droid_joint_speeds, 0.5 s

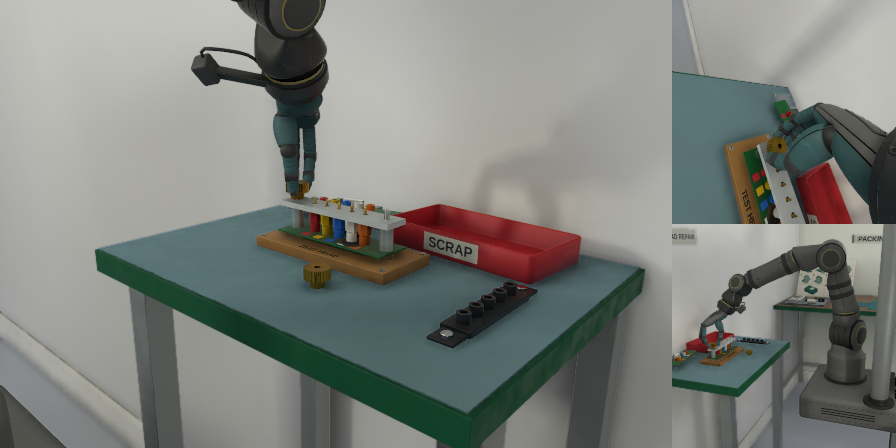R joints 116 -11 124 108 38 36 -47, 491 146 72, -1 -2 -100, 84 54 -2, 18, tips 14 24 104, 21 55 106, 5 55 105. Torso joints 385. Base. Camera 39 -320 206, 72 64 -27, 67 -74 0

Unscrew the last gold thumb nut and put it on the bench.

[0.51, -0.87, -0.11, -0.90, 0.65, 1.67, -1.69, 0.96, 0.000, 0.000, 0.000, 0.000, 0.000, 0.000, 0.000, 0.000, 0.000, 0.002, 0.000, 0.000, 0.000]
